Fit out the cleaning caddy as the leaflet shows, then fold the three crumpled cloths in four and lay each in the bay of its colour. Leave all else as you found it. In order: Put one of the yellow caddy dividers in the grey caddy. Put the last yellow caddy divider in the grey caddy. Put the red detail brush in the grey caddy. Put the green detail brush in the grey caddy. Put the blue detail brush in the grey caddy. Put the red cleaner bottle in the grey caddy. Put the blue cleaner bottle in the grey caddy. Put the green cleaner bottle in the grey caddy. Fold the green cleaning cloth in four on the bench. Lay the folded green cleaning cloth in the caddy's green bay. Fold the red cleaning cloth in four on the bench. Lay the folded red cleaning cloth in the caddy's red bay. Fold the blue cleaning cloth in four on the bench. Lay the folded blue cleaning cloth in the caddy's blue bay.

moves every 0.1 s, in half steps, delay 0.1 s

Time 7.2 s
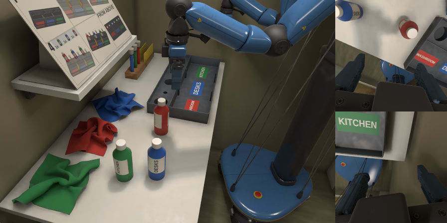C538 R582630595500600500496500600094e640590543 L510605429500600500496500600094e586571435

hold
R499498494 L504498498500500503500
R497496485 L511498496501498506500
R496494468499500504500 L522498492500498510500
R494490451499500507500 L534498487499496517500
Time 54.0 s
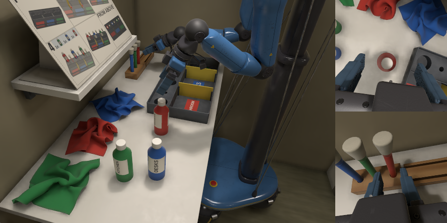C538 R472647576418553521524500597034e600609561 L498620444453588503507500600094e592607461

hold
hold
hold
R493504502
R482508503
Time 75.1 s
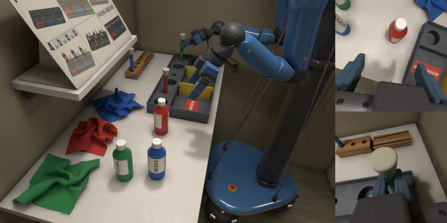C538 R523643590418553521525500597017e645607546 L525620437453588503507500600094e619607455

R500504500
hold
hold
hold
R500504500
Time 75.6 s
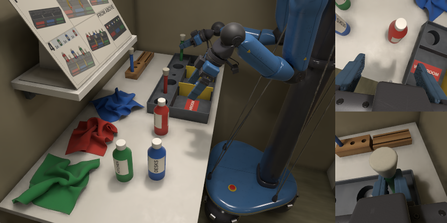C538 R523644590418553521525500597017e644607547 L525620437453588503507500600094e619607455

R500510500
R500516500
R503520500
R502520501
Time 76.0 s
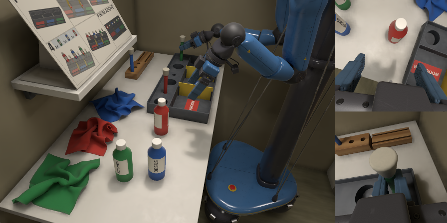C538 R523647590418553521524500597017e644607547 L525620437453588503507500600094e619607455

R500520500499500502500
R500516500
R500512500
R500508500
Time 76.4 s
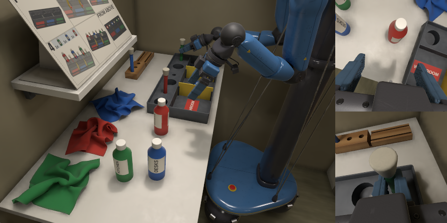C538 R523651590418553521524500597017e644607547 L525620437453588503507500600094e619607455

R500506500
hold
hold
hold
R500504500500500497510
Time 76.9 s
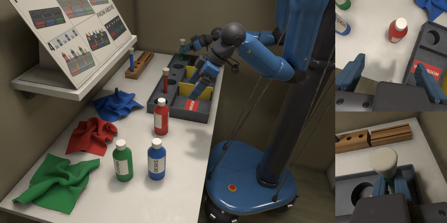C538 R523651590417553521525500597017e644607547 L525620437453588503507500600094e619607455

R500502500
R500500500500500500500
R500496500500500500517
hold
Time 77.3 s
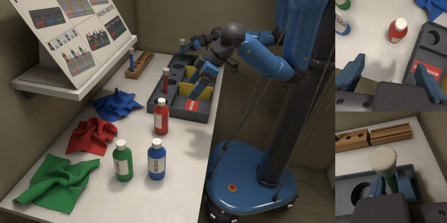C538 R523651590418553521524500597027e644607547 L525620437453588503507500600094e619607455

hold
hold
hold
hold
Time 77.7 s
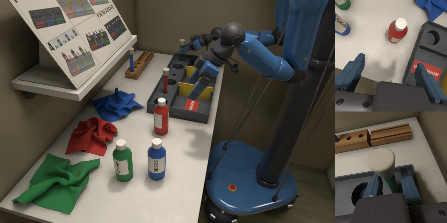C538 R523651590418553521525500597036e644607547 L525620437453588503507500600094e619607455

hold
R507496498
R514492496
R521488494
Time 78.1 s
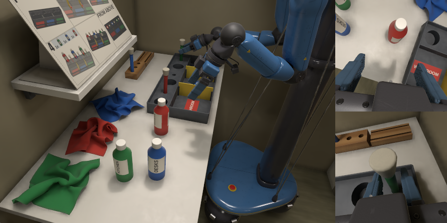C538 R524650590418553521524500597036e644607546 L525620437453588503507500600094e619607455

R529484490
R530480483
R526478475
R512478463
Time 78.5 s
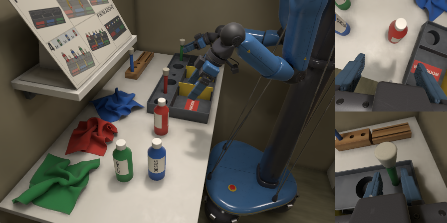C538 R529647588418553521525500597036e650606544 L525620437453588503507500600094e619607455

R494480451
R476484438
R462486432
R451490436
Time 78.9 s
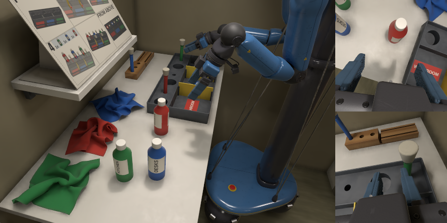C538 R529643577418553521525500597036e654605548 L525620437453588503507500600094e619607455

R442494441
R433498452
R425502461
R420504468
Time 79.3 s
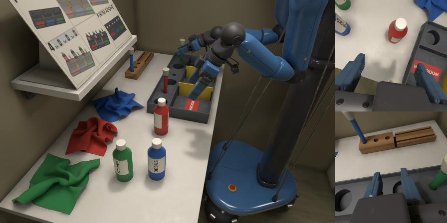C538 R516641565418553521525500597036e644608554 L525620437453588503507500600094e619607455

R419504469
R419504469
R419506469
R419504469
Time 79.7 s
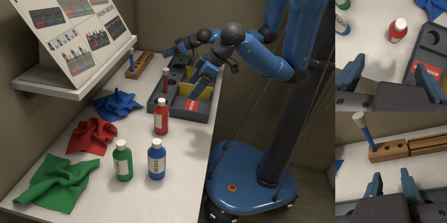C538 R498643558418553521525500597036e626609554 L525620437453588503507500600094e619607455

R421504470
R424506476
R426510483
R431514492
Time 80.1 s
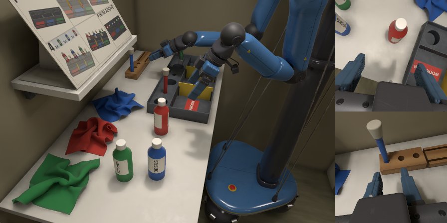C538 R480644552418553521525500597036e607607551 L525620437453588503507500600094e619607455

R436516502
R443518510
R449518512
R454514511
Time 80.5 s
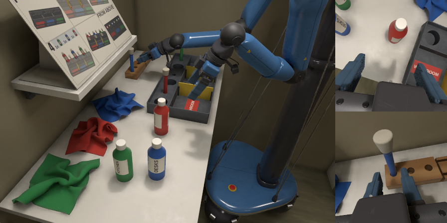C538 R466648552418553521525500597036e592602549 L525620437453588503507500600094e619607455

R461510509
R471506507
R476504506
R485500506
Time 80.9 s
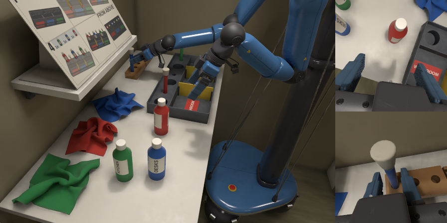C538 R457650554418553521525500597036e581596549 L525620437453588503507500600094e619607455

R492500504
hold
hold
R501500498
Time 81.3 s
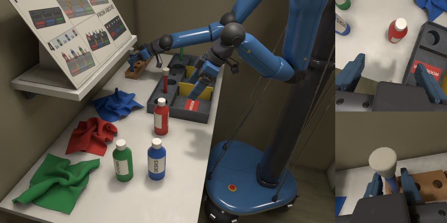C538 R454650555418553521524500597036e578595549 L525620437453588503507500600094e619607455

hold
hold
R500500500
R500500500500500500464
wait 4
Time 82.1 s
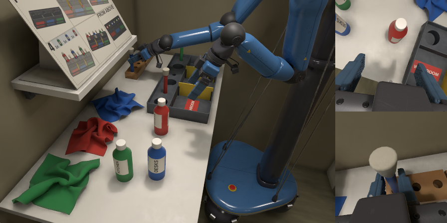C538 R454651554418553521524500597019e578595549 L525620437453588503507500600094e619607455

hold
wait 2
R500494500
R500488500
R500478500
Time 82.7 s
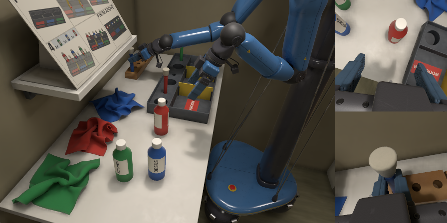C538 R454650554418553521524500597017e578595549 L525620437453588503507500600094e619607455

R500470500
R503460500
R507452498
R517452496
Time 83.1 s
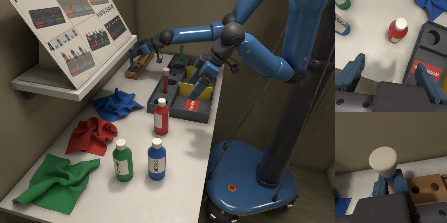C538 R455643554418553521524500597017e580596550 L525620437453588503507500600094e619607455

R527456496
R541466495
R553476492
R567486491
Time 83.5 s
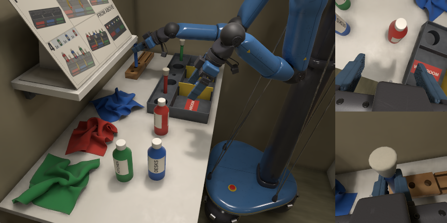C538 R462634553418554520524500597017e588600550 L525620437453588503507500600094e619607455

R576494490
R579500490
R579502490
R577502491
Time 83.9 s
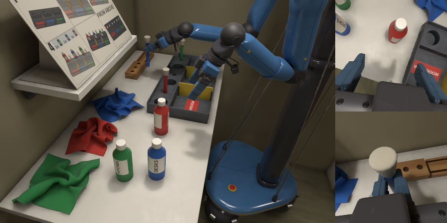C538 R479633551418553520524500597017e603606550 L525620437453588503507500600094e619607455

R577500491
R579500490
R579502490
R574506489
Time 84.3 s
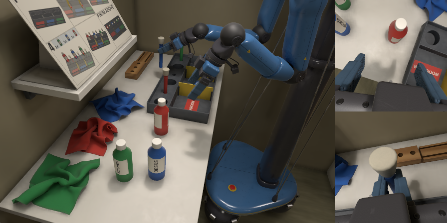C538 R496633548418553521524500597017e620609552 L525620437453588503507500600094e619607455

R569510489
R556518492
R541522495
R523524498
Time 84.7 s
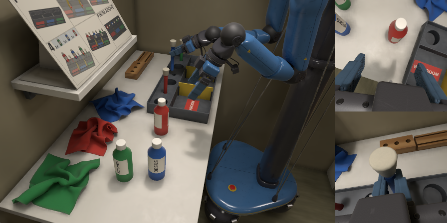C538 R510636546418553521525500597017e634609556 L525620437453588503507500600094e619607455

R508524499
R501520498
R500512500
R500504500
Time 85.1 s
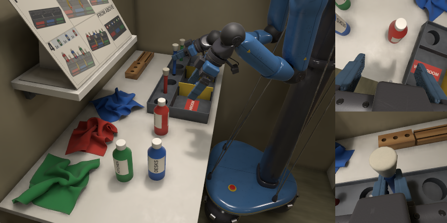C538 R512641546418553521525500597017e637609557 L525620437453588503507500600094e619607455

hold
R500500500
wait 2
R500502500
R500504500
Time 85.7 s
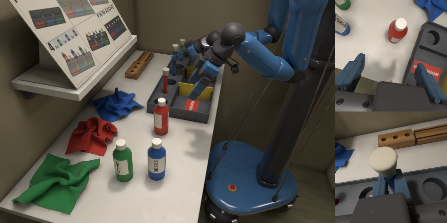C538 R512641546418553521525500597017e637609557 L525620437453588503507500600094e619607455

R498506499
R497508500
R500508500
R500510500
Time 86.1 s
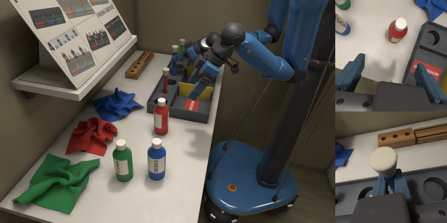C538 R512642546418554521525500597017e636609556 L525620437453588503507500600094e619607455

R499510502
R499504502
hold
R500500500
hold
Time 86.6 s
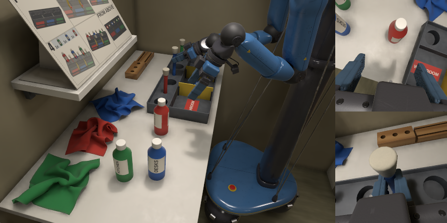C538 R512644546418554521525500597017e636609556 L525620437453588503507500600094e619607455

hold
R500504500
R500510500
R500516500
R500518500
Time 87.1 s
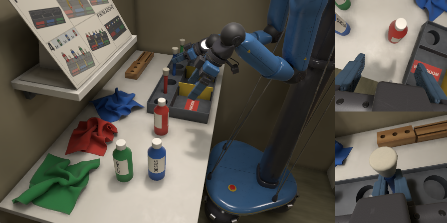C538 R512645546418553521525500597017e636609557 L525620437453588503507500600094e619607455

R500520500
R500520500
R500516500
R500512500
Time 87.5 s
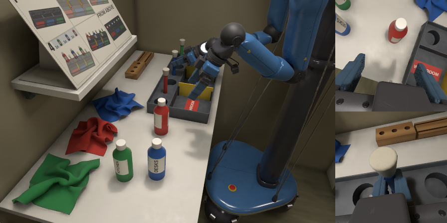C538 R512650546418553521525500597017e636609556 L525620437453588503507500600094e619607455

R500510500
R500506500
hold
hold
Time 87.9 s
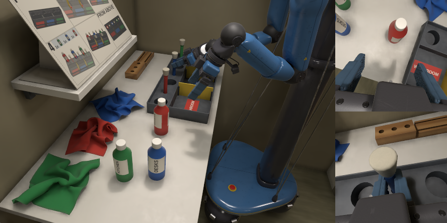C538 R512651546418553521525500597017e636609556 L525620437453588503507500600094e619607455

hold
R499504502500500500510
hold
R499500502
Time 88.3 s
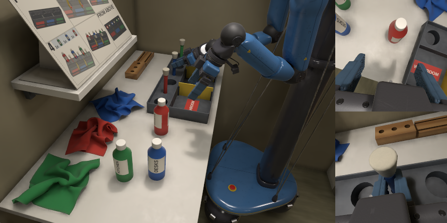C538 R512651546418553521524500597017e636609556 L525620437453588503507500600094e619607455

R499498502500500500519
hold
R500498500
hold
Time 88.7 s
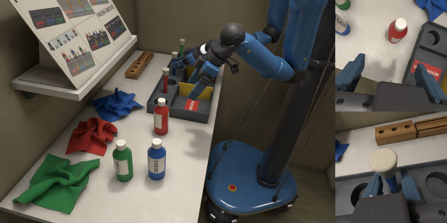C538 R511651546418553521524500597036e636609556 L525620437453588503507500600094e619607455

hold
hold
hold
R506496499 L496502502500498500494
R513492497 L490502502500496497487
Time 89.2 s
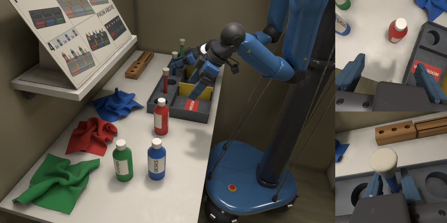C538 R511651546418553521524500597036e636609556 L525620437453588503507500600094e619607455

R524488494 L482504503501494496500
R532484493 L473506504499490494480
R541480495500500497500 L466508506499488494500
R547476500498500496500 L462510508499486494491
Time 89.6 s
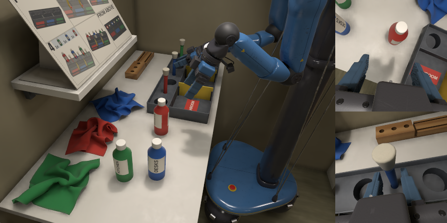C538 R516648545418553521524500597036e640608558 L521621438456590501502500600074e615608452

R552476512498500490500 L462514508499484494500
R556476526497500485500 L461516509501484496492
R559476539495500481500 L461516509501484498500
R561476545494502476500 L461518509500484500495
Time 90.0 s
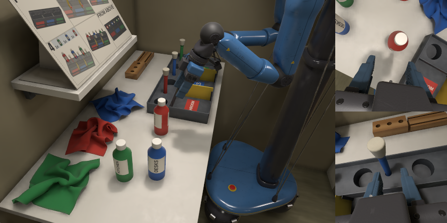C538 R528643548422559520524500597036e649606561 L513624440460591496491500600057e606609450

R563476550493502474500 L463518511500484500500
R563478550495500475500 L463518511500484500500
R560482547495500478500 L467520509500486500500
R555486546495500478500 L475520505500490500500
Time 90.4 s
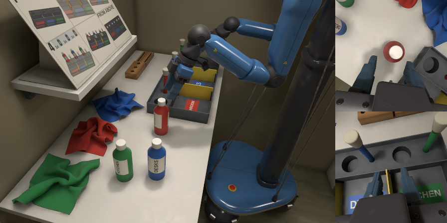C538 R542638558434573517525500597036e659603558 L504628442461592491478500598052e599609449

R551492542494500479500 L485520503500494500500
R545498540495500481500 L490520502
R544502541497500482500 L493520499
R542502540498502483500 L494520498
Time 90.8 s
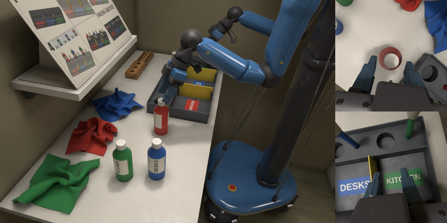C538 R553636567446583513524500597036e662602549 L500633443462592489473500596052e596609449

R542502537497502485500 L496520499
R542502537496500483500 L497520497
R539502535497500485500 L497518497
R531500528497500487500 L497514500
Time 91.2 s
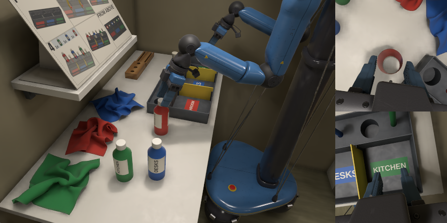C538 R563636576457590511524500597036e660602541 L499637442462592489473500596052e597609449

R523500519498500490500 L497510500
R515500513 L498506499
R508500506500502497500
hold
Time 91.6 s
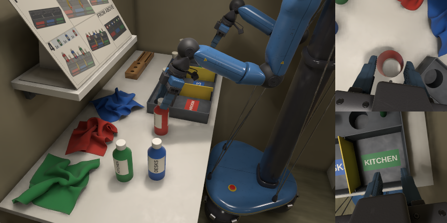C538 R568636580463592509524500597036e657602537 L498640442461592489473500596052e597609449

R499500502
hold
hold
hold
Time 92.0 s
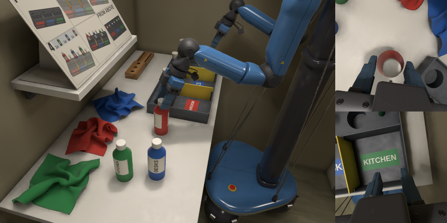C538 R568637580464593509525500597036e657603537 L498640442461592489473500596052e597609449

hold
hold
L502500501
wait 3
L501500498500498500460
L501500498500498500460
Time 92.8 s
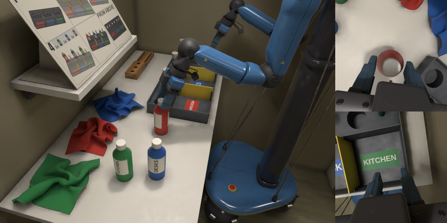C538 R568636580464593509525500597036e657603537 L498640442462592489473500596052e597609449

L500498500500500500460
hold
L500500500502500501460
L500500500500500500468
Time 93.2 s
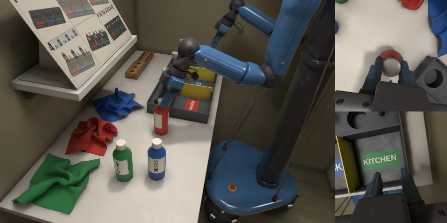C538 R568636580464593509525500597036e657603537 L498640442461592489473500596030e597609449

hold
L500500500500500500500
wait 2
L500494500
L500486500
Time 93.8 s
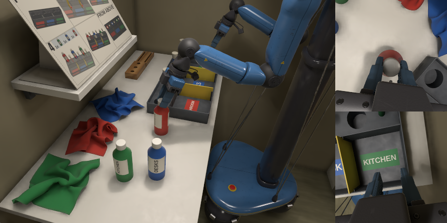C538 R568637580464593509525500597036e657603537 L498640442461592489473500596030e598609449

L499472502
L499462507499504502500
L500450516499508502500
L498442524502512501500
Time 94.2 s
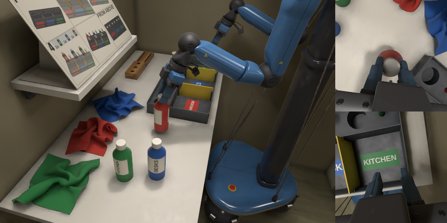C538 R568636580464593509525500597036e657603537 L498634443461592489475501597030e596609449

L497444534502518501500
L497454544500522500500
L495468550500526500500
L496480551499530502500
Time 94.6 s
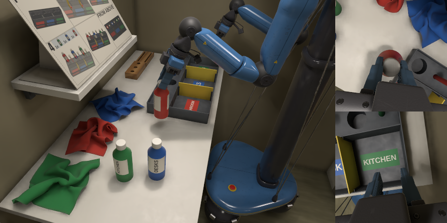C538 R568636580464593509525500597036e657603537 L498623452460592495489500599030e591609450

L498488553499532502500
L498492556500532500500
L499494554500532500500
L499496554502532501500
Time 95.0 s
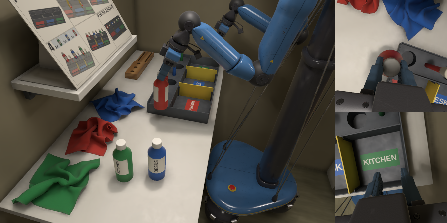C538 R568636580464593509525500597036e657603537 L497621463460591504513501599030e589608451

L499496554502532501500
L499498554500532500500
L499502551500530500500
L500508544500526500500
